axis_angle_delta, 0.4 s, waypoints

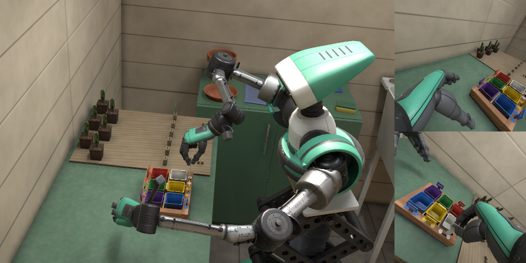R 452 10 994, 10 -2 -100, 99 -9 10, 0, tips 14 40 124, 23 52 125, 6 52 125, -10 43 56, -22 42 51. L 621 251 983, -34 -61 -72, -87 49 0, 96, tips 15 12 123, 21 -106 124, 4 -106 125, -13 -107 122, -28 -104 102. Base. Camera 632 1388 1964, -12 -84 -52, -99 9 7

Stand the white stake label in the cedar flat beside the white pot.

right position: 0.0 0.0 -0.6; rotation: -0.12 0.05 0.99 0.6; thumb: 0.0 1.0 -0.3; index: -0.1 -0.5 -0.2; middle: 0.0 -0.6 -0.3; ring: 0.0 0.0 0.0; little: 0.0 0.0 0.1
left position: 0.0 0.0 0.0
base: 0.0 0.0 0.0
